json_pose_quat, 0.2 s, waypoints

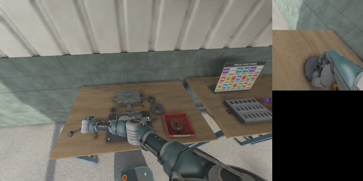R 473 322 825, -2 8 -100, 89 45 2, 17, tips 16 23 105, 17 67 107, 6 44 74, -10 40 66, -22 39 59. Base. Head -8 47. Camera 133 -11 1568, 67 -10 -73, -14 -99 0
{"arm": {"position": [0.473, 0.322, 0.825], "rotation": [0.029, -0.524, -0.851, -0.027], "gripper": 0.017, "thumb": [0.016, 0.023, 0.105], "index": [0.017, 0.067, 0.107], "middle": [0.006, 0.044, 0.074], "ring": [-0.010, 0.040, 0.066], "little": [-0.022, 0.039, 0.059]}, "base": [0.000, 0.000, 0.000], "head": [-0.141, 0.819]}

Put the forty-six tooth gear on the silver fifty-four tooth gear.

{"arm": {"position": [0.472, 0.321, 0.823], "rotation": [0.028, -0.525, -0.850, -0.027], "gripper": 0.000, "thumb": [0.019, 0.046, 0.097], "index": [0.021, 0.046, 0.095], "middle": [0.006, 0.044, 0.071], "ring": [-0.010, 0.040, 0.063], "little": [-0.021, 0.039, 0.057]}}
